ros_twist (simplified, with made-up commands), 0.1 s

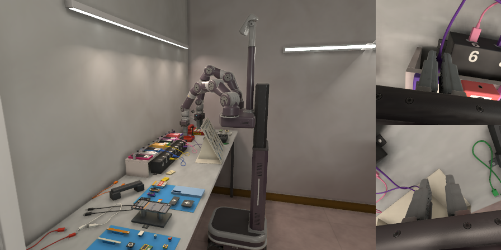R 367 -188 968, -1 0 -100, -38 -92 0, 25. L 469 -99 921, -1 0 -100, 0 100 0, 10. Base. Camera -148 1814 1408, 29 -94 -20, -96 -29 -1

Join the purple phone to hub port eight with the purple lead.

right_twist: {linear: {x: 0.000, y: 0.000, z: 0.000}, angular: {x: 0.00, y: 0.00, z: 0.00}}
right_gripper: {position: 0.025}
left_twist: {linear: {x: 0.014, y: 0.005, z: 0.000}, angular: {x: 0.00, y: 0.00, z: 0.00}}
left_gripper: {position: 0.000}
cmd_vel: {linear: {x: 0.000, y: 0.000}, angular: {z: 0.00}}
